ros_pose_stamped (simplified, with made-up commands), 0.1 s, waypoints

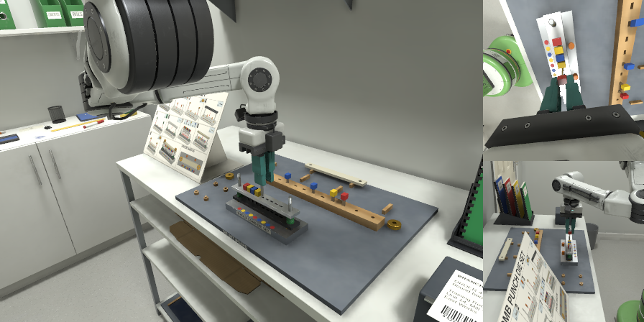R 597 111 130, 0 0 -100, 100 -1 0, 15. Base. Camera 169 -333 443, 58 71 -40, 75 -66 -7
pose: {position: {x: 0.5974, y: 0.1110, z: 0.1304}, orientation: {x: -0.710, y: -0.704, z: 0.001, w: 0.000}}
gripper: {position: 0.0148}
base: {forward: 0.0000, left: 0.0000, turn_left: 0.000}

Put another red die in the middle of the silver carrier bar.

pose: {position: {x: 0.5974, y: 0.1110, z: 0.1284}, orientation: {x: -0.709, y: -0.705, z: 0.000, w: 0.000}}
gripper: {position: 0.0000}
base: {forward: 0.0003, left: -0.0001, turn_left: 0.000}
